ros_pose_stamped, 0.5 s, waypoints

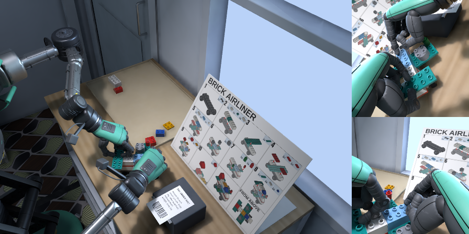R 574 31 923, -5 72 -70, 73 50 47, 0, tips 21 44 80, 17 51 125, 6 44 75, -10 40 66, -22 39 60. L 478 44 909, 3 -3 -100, -99 10 -3, 8, tips 18 -31 107, 18 -63 108, 7 -45 63, -10 -43 56, -22 -42 51. Base. Camera 622 -628 1717, 4 72 -69, 100 -6 0
right_pose: {position: {x: 0.5743, y: 0.0307, z: 0.9232}, orientation: {x: -0.356, y: -0.849, z: -0.349, w: 0.174}}
right_gripper: {position: 0.0000}
right_thumb: {thumb_x: 0.0213, thumb_y: 0.0439, thumb_z: 0.0803}
right_index: {index_x: 0.0169, index_y: 0.0510, index_z: 0.1253}
right_middle: {middle_x: 0.0061, middle_y: 0.0436, middle_z: 0.0746}
right_ring: {ring_x: -0.0098, ring_y: 0.0400, ring_z: 0.0664}
right_little: {little_x: -0.0219, little_y: 0.0386, little_z: 0.0596}
left_pose: {position: {x: 0.4784, y: 0.0438, z: 0.9091}, orientation: {x: -0.671, y: 0.741, z: -0.021, w: 0.002}}
left_gripper: {position: 0.0076}
left_thumb: {thumb_x: 0.0176, thumb_y: -0.0313, thumb_z: 0.1065}
left_index: {index_x: 0.0177, index_y: -0.0626, index_z: 0.1081}
left_middle: {middle_x: 0.0066, middle_y: -0.0451, middle_z: 0.0628}
left_ring: {ring_x: -0.0100, ring_y: -0.0431, ring_z: 0.0559}
left_little: {little_x: -0.0218, little_y: -0.0417, little_z: 0.0510}
base: {forward: 0.0000, left: 0.0000, turn_left: 0.000}

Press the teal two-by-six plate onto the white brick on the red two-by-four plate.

right_pose: {position: {x: 0.5688, y: 0.0096, z: 0.9561}, orientation: {x: -0.318, y: -0.895, z: -0.291, w: 0.113}}
right_thumb: {thumb_x: 0.0210, thumb_y: 0.0445, thumb_z: 0.0798}
right_index: {index_x: 0.0168, index_y: 0.0477, index_z: 0.1244}
right_middle: {middle_x: 0.0060, middle_y: 0.0436, middle_z: 0.0746}
right_ring: {ring_x: -0.0098, ring_y: 0.0400, ring_z: 0.0663}
left_pose: {position: {x: 0.4787, y: 0.0448, z: 0.9113}, orientation: {x: -0.671, y: 0.741, z: -0.021, w: 0.002}}
left_gripper: {position: 0.0107}
left_thumb: {thumb_x: 0.0176, thumb_y: -0.0286, thumb_z: 0.1066}
left_index: {index_x: 0.0177, index_y: -0.0652, index_z: 0.1082}
left_middle: {middle_x: 0.0067, middle_y: -0.0451, middle_z: 0.0628}
left_ring: {ring_x: -0.0101, ring_y: -0.0433, ring_z: 0.0558}
left_little: {little_x: -0.0213, little_y: -0.0414, little_z: 0.0515}
